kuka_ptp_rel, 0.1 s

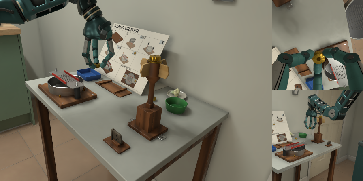R joints -13 24 87 -24 -80 -142, 557 69 186, 0 2 -100, -89 46 1, 21, tips 0 -17 152, 18 11 152, -16 9 152. Torso joints 798. Base. Camera 455 -629 411, 31 85 -42, 95 -31 7

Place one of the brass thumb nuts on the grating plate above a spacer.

PTP_REL {A1 0.74, A2 0.26, A3 -1.24, A4 1.17, A5 -1.54, A6 4.56}
GRIP(6.3)
